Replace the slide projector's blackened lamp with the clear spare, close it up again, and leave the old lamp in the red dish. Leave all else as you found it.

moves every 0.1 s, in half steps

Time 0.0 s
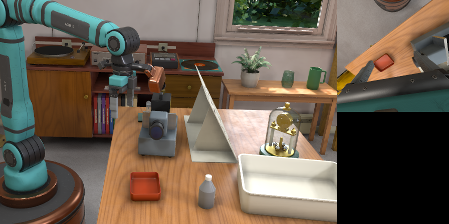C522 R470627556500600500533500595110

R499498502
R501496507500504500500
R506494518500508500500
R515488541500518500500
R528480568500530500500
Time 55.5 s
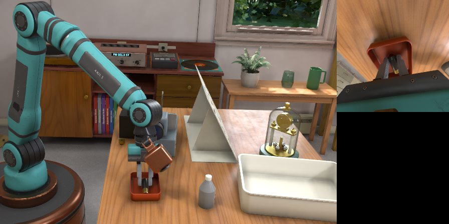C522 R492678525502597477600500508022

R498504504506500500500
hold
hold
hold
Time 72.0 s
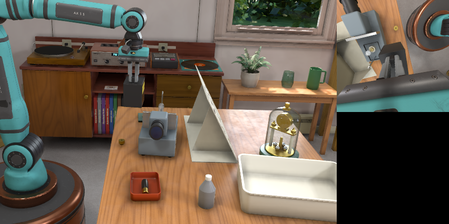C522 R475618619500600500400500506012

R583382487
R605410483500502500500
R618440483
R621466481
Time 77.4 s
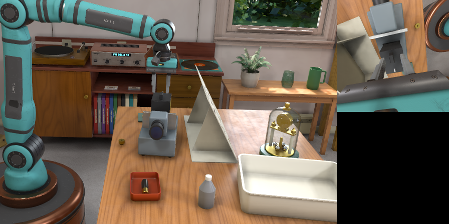C522 R500628614500600500400500502043

R388490461500432500500
R372514454500422500500
R368542453500420500500
R375570456500424500500
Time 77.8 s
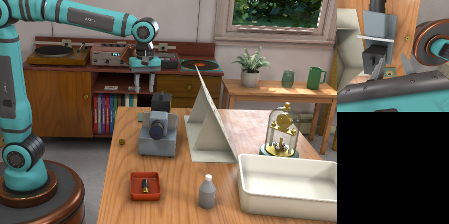C522 R483628608500600500406500466043

R394598462500434500500
R415620471499448502500
R438636478497462501500
R454644485497474501500
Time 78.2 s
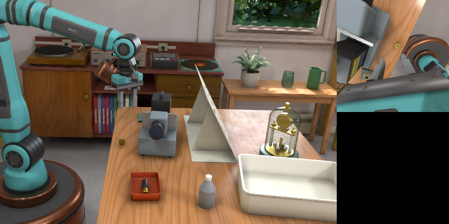C522 R469644603500600500421500439043

R469642491498482499500
R481634494500490500500
R488606497
R494578500
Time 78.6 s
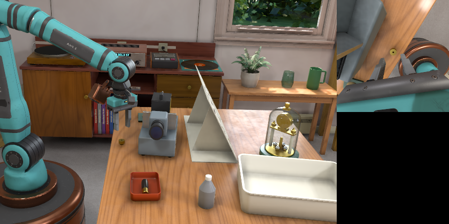C522 R465665601500600500426500433043

R496544500
hold
hold
hold
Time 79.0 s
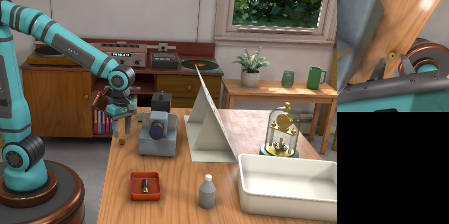C522 R465671601500600500426500433043

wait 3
R499498502
hold
hold
R499508502
R499520502
R499532502
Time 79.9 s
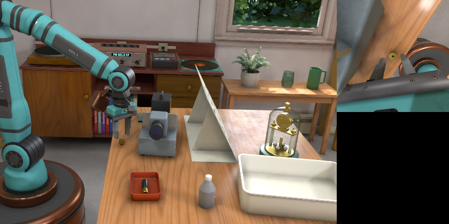C522 R465673601500600500426500433043

R500540500
R500536500
R498530499
R497520501
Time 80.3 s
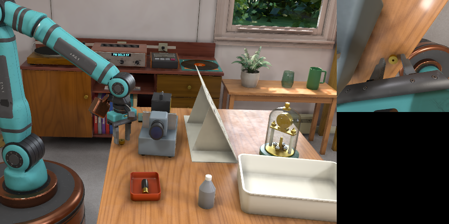C522 R465678601500600500426500433043

hold
hold
R498498499500500500473
hold
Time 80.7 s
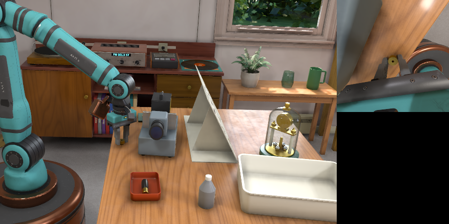C522 R465679601500600500426500433024

hold
R499498502
hold
hold
hold
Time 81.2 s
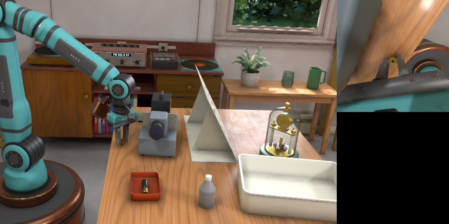C522 R465679602500600500426500433023

R498498499
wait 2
R499486502
R499470502
R501440503500498500500
R503412503
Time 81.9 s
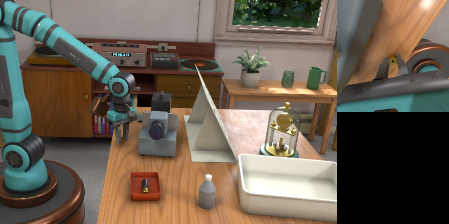C522 R465676602500600500426500433023

R508384508500494500500
R514364513500492500500
R525356519500488500500
R536356528500484500500
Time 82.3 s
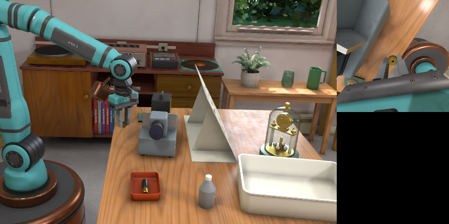C522 R467661603500600500428500431023

R549364538500476500500
R564374549500470500500
R579392559500462500500
R592410569500456500500
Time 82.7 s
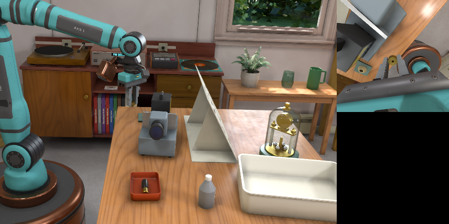C522 R476639609500600500438500421023

R604426577500450500500
R609438581501448498500
R605446579501450498500
R597454574501454498500
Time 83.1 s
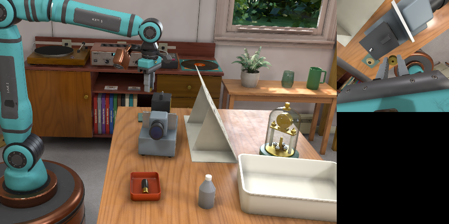C522 R492629621500600499461499408023

R575464558501464498500
R554474542501474498500
R531484524500484500500
hold
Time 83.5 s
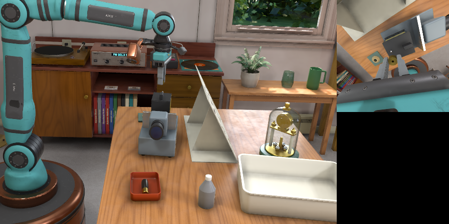C522 R502624628500600500476500403023

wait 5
R496496498
hold
hold
hold
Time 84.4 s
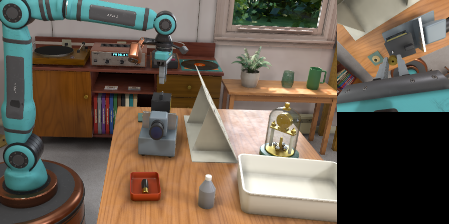C522 R503624629500600499478499403023

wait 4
R498508499
R498520499
R499532497
R501538498
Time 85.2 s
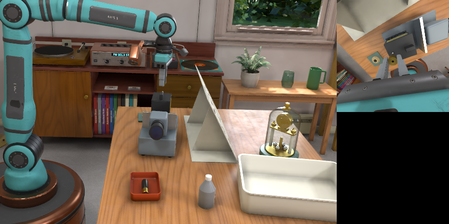C522 R503627629500600499478499403023

R499536497
R500528500
R498522499
R497518501
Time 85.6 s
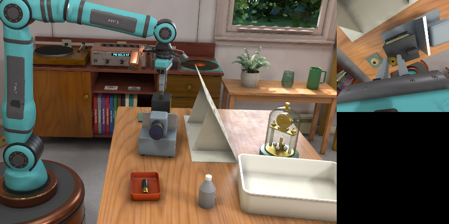C522 R503632629500600499478499403023

R498516499
R498514499
hold
R498504499
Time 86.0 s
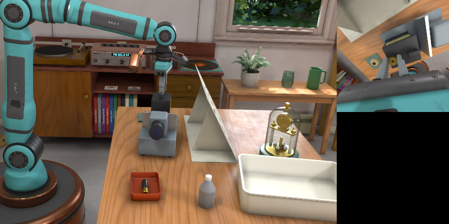C522 R503634629500600499478499403023

hold
hold
R498502499500524500500
R498502499500550500500
R498502499501590498500
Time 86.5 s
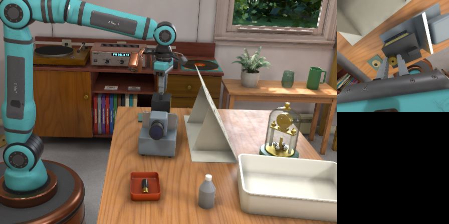C522 R503634629500600499465499406023

R498502499501622498500
R498502499501644498500
R498502499501656498500
R498502499501660498500
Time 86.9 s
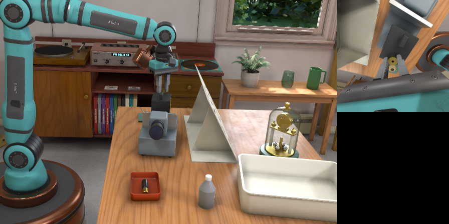C522 R503634629500600500412500452023

R498502499501662498500
R498502499501662498500
R498502499501662498500
R498502499501662498500
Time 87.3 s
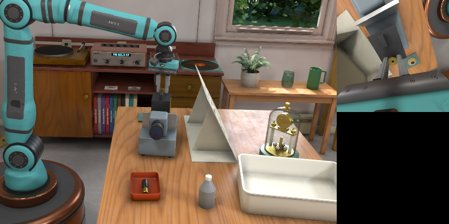C522 R503634629500600500406500533023

R498502499501662498500
R498502499501662498500
R498502499499662497500
R498502499498662499500
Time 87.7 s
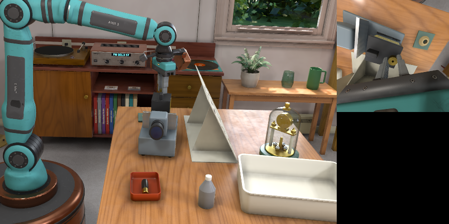C522 R503634629500600500461500592023

R498502499498662499500
R498502499498662499500
R498502499498662499500
R498502499498662499500
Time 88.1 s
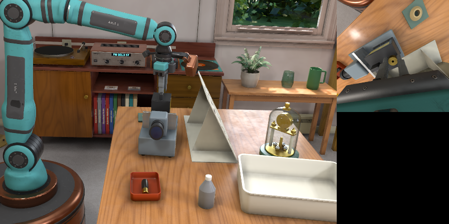C522 R503634629500600500542500591023

R498502499498662499500
R498502499498662499500
R498502499500662500500
R498502499500662500500
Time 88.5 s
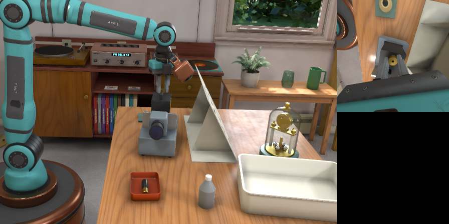C522 R503634629500600500595500530023

R498502499500662500500
R498502499500662500500
R498502499500662500500
R498502499500662500500
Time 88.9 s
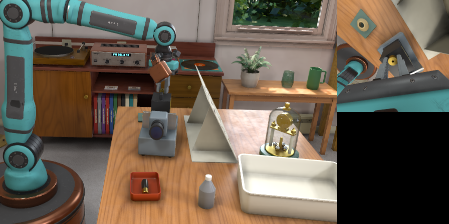C522 R503634629500600500591500459023

R498502499500658500500
R498502499500640500500
R498502499500612500510
R498502499500574500500
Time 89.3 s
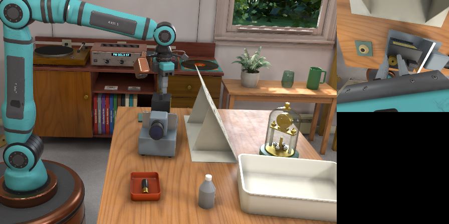C522 R503634629500600500533500405032

hold
hold
hold
hold
hold
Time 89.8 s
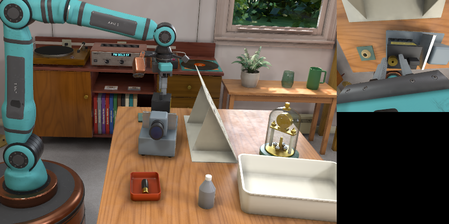C522 R503635629500600500521500402033

R496496498500478500500
R496494498500450500500
R498494499500410500500
R498494499500378500500
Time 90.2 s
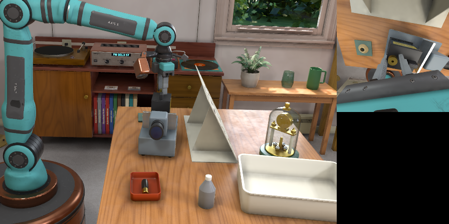C522 R503634628500600500546500411033

R498496499500356500500
R498496499500344500500
R497496501500340500500
R497496501500338500500
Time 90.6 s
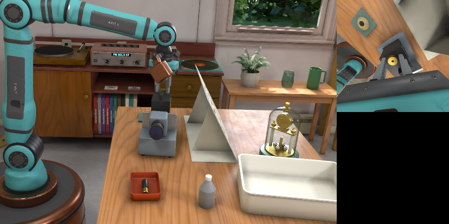C522 R503634628500600500596500471033

R497498501500338500500
R498498499500338500500
R498498499500340500500
R498498499501340498500
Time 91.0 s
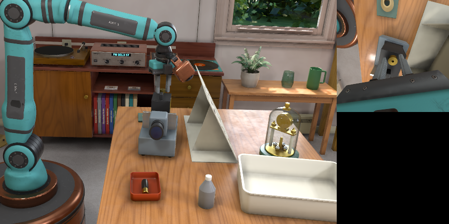C522 R503634629499600500586501552033

R498498499501340498500
R496498498501338498500
R496496498500338500500
R498496499500338500500
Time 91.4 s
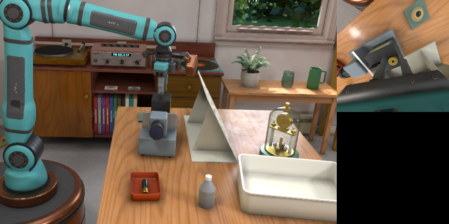C522 R503634628500600500519500598033

R498496499500340500500
R498498499500340500500
R498498499500340500500
R498498499500338500500
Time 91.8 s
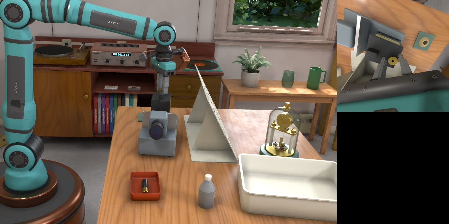C522 R503634628500600499440501580033

R498498499500338500500
R498498499500338500500
R498498499500340500500
R498498499499340502500
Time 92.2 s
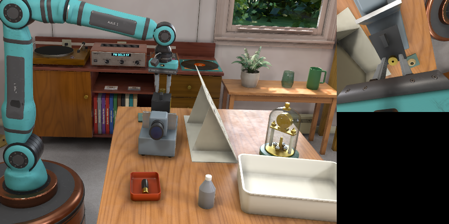C522 R503634628501600500400501508033

R498498499499340502500
R498498499499338502500
R498498499499338502500
R498496499500342500500
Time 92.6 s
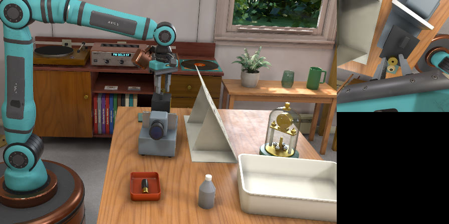C522 R503634628500600500427500431033

R497496501500362500500
R497496501500390500482
R497498501500428500500
R498498499
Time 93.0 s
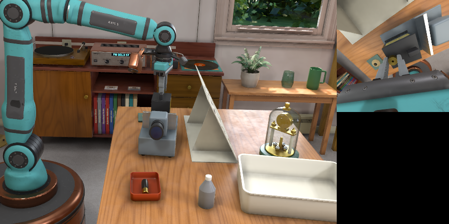C522 R503634629500600500476500403023

hold
hold
hold
hold
R498498499500524500500
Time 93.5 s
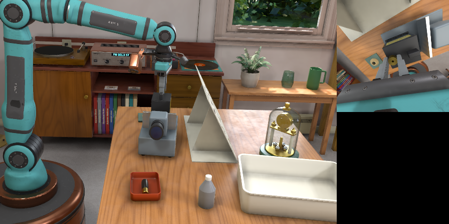C522 R503634629500600500479500402023

R498498499500550500500
R498498499500590500500
R498498499500622500500
R498498499500644500500
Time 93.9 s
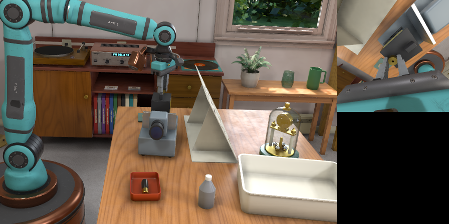C522 R503634629500600500447500415023

R498498499500656500500
R498498499500660500500
R498498499500660500500
R498498499500660500500
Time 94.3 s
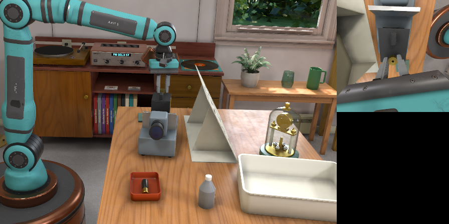C522 R503634629500600500400500491023

R498498499500660500500
R498498499500660500500
R498498499501662498500
R498498499501662498500
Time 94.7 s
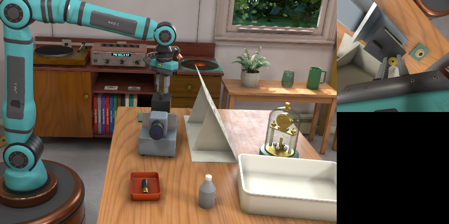C522 R503634629500600500427500568023

R498498499501662498500
R498498499501660498500
R498498499501660498500
R498498499501660498500
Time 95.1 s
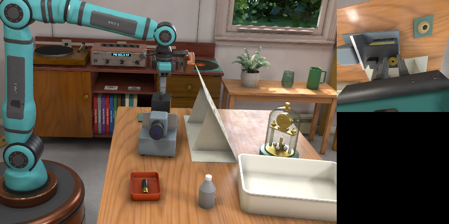C522 R503634629500600500501500600023

R498498499501662498500
R498498499501662498500
R499498497501662498500
R499498497500662500500
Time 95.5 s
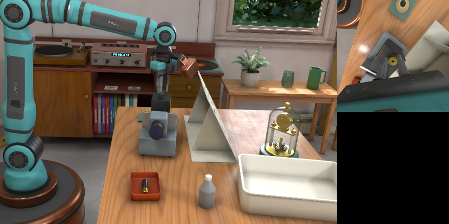C522 R503634629500600500575500566023

R499498497500660500500
R498498499498660499500
R498498499498660499500
R498498499498662499500
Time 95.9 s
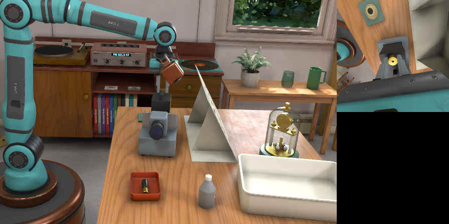C522 R503634629500600500599500489023

R496498498498662499500
R496498498500662500500
R496498498500658500500
R496498498500638500500
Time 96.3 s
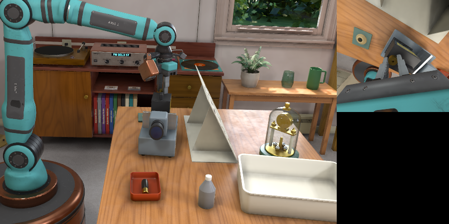C522 R503634629500600500558500419023

R496498498500610500510
R496498498500572500500
hold
R498498499
